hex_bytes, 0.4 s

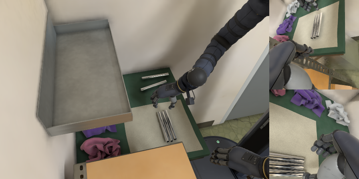R 126 749 533, 0 100 0, -98 0 19, 49, tips 15 16 124, 21 79 125, 4 80 125, -12 80 122, -28 81 109. L 319 675 235, 0 100 0, 69 0 -73, 96, tips 15 12 123, 21 -106 124, 4 -106 125, -13 -107 122, -28 -104 102. Camera 818, 0 76 64, 100 1 0

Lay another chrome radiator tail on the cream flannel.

6728B47E87FE7FBA7189380380D8008007E88008017DE8018007E78008007F1800800800800800800800000800800800800800800800800800800800800800800800
